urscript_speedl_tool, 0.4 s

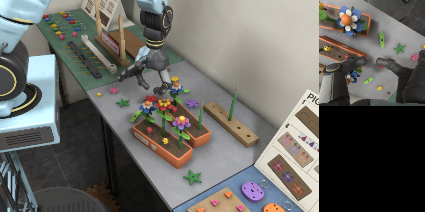R -18 662 916, -6 100 -8, -81 0 58, 23, tips 0 -24 158, 30 124 157, 0 21 161, -30 123 159. Camera 794, 1 63 78, 100 -2 0

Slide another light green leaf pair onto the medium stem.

speedl(in_tool([0.072, 0.092, 0.142, 0.04, -0.18, -0.53]), a=5)
rq_move(218)
set_thumb([0.000, 0.002, -0.003])
set_index([0.000, 0.000, 0.000])
set_middle([0.000, 0.000, 0.000])
set_ring([0.000, 0.000, 0.000])
